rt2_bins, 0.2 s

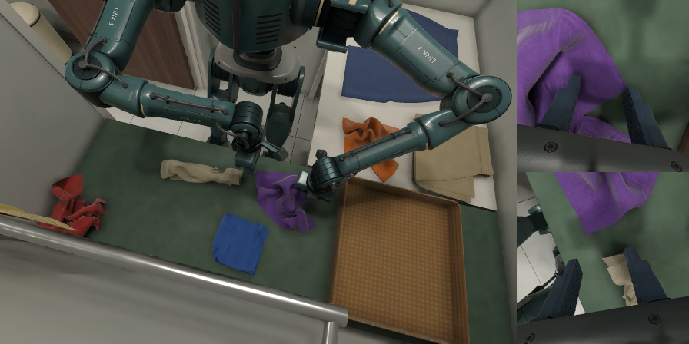R 343 95 904, 1 9 -100, 100 -4 1, 46. L 361 283 804, -1 1 -100, 15 99 1, 45. Base. Camera 603 151 1530, -35 -5 -93, -26 96 5

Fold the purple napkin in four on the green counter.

0 128 128 128 128 128 128 148 128 129 126 128 128 128 150 128 128 128
